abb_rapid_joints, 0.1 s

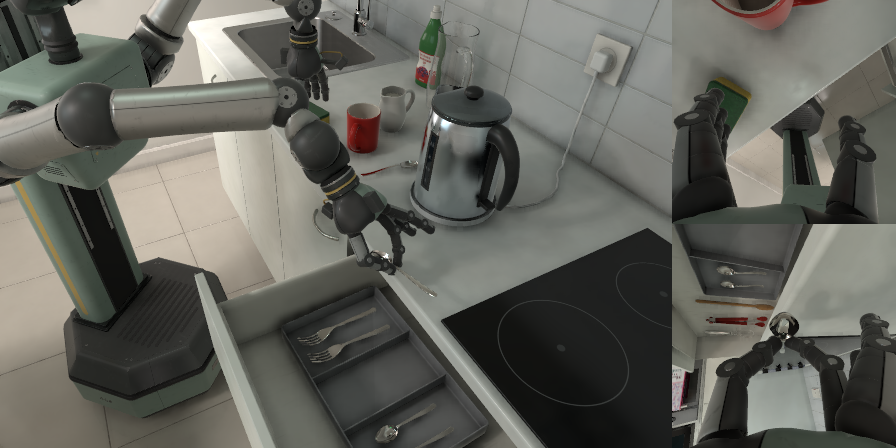R joints 120 13 -126 52 -59 9 66, 840 -222 956, 62 -13 -77, 35 93 12, 1, tips 0 -11 145, 23 88 140, 0 8 146, -23 88 140. L joints 147 16 -133 87 -74 55 -122, 544 159 999, 0 0 -100, 0 -100 0, 126, tips 0 76 145, 23 -74 147, 0 -74 147, -23 -74 147. Torso joints 509. Camera 922 -796 1540, -23 72 -66, 95 31 1
T_ROB_R: MoveAbsJ [119.9,12.8,-126.1,52.0,-59.1,9.4,66.5], vmax, fine, tool0;
T_ROB_R: g_MoveTo 1.2;
T_ROB_R: Set_thumb [0.0,-11.2,144.7];
T_ROB_R: Set_index [23.0,87.6,140.3];
T_ROB_R: Set_middle [0.0,7.7,146.3];
T_ROB_R: Set_ring [-23.0,87.5,140.3];
T_ROB_L: MoveAbsJ [147.2,16.0,-132.7,87.3,-74.0,54.6,-122.1], vmax, fine, tool0;
T_ROB_L: g_MoveTo 126.1;
T_ROB_L: Set_thumb [0.0,75.7,144.9];
T_ROB_L: Set_index [23.0,-74.0,146.6];
T_ROB_L: Set_middle [0.0,-74.0,146.6];
T_ROB_L: Set_ring [-23.0,-74.0,146.6];
Set_torso [509.3];

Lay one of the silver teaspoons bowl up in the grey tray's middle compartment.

T_ROB_R: MoveAbsJ [122.0,17.9,-126.6,56.5,-57.4,12.4,58.5], vmax, fine, tool0;
T_ROB_R: g_MoveTo 0.0;
T_ROB_R: Set_thumb [0.0,-7.1,142.7];
T_ROB_R: Set_index [23.0,86.6,140.3];
T_ROB_R: Set_middle [0.0,2.6,144.3];
T_ROB_R: Set_ring [-23.0,86.6,140.3];
